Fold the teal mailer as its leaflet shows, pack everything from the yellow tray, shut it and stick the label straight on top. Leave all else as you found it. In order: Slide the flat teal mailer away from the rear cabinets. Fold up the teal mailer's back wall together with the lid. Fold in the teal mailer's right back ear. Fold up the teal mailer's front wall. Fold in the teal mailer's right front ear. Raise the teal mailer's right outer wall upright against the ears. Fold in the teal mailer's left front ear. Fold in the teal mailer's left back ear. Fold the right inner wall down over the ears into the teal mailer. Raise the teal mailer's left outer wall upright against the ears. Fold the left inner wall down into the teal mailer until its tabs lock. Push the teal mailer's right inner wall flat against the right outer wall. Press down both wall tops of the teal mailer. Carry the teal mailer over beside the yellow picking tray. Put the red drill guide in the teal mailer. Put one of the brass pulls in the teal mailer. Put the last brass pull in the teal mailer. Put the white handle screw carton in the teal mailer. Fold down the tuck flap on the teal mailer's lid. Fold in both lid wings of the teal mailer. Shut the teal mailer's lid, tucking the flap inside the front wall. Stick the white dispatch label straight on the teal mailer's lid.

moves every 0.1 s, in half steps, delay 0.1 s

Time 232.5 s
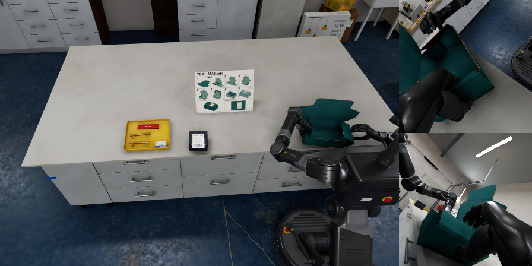C549 R752844543414547521455412512053t515513624i521581625m504582625r488582622l472584609e807850458 L676857554500600501401500513003t516461622i519443624m505443624r488442620l473440608e618824495

R468480507499496497500e495498515
R466476508499492491500
R460478508497492484500t500501500i500497500m500497500r500497500l500497500
R457482510496490480500i500495500m500495500r500495500l500495500
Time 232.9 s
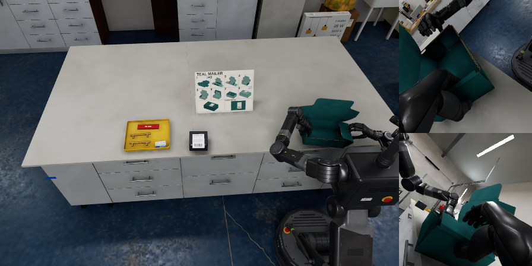C549 R745842544415549519453413511054t515512624i521581625m504582625r488582622l472584609e805850461 L676857554500600501401500513003t516461622i519443624m505443624r488442620l473440608e618824495

R460490508495490477500i500495500r500495500l500495500
R475496505t500504500i500499500m500501500r500495500l500495500
R491500503498498493500t501509500i500499500m500501500l500497500
R499500502
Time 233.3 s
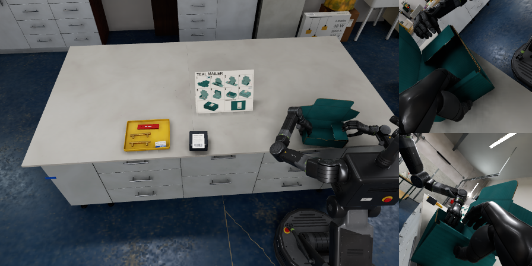C549 R738839545421560513441420510050t515512624i521576625m504577625r488576622l472578609e807846468 L676857554500600501401500513003t516461622i519443624m505443624r488442620l473440608e618824495

Rt501509500i500498500m500498500r500498500l500498500
Rt500507499i500497500m500497500r500497500l500497500
Rt500507499i500496500m500496500r500497500l500497500
Rt500499500i500501500m500498500r500503500l500503500
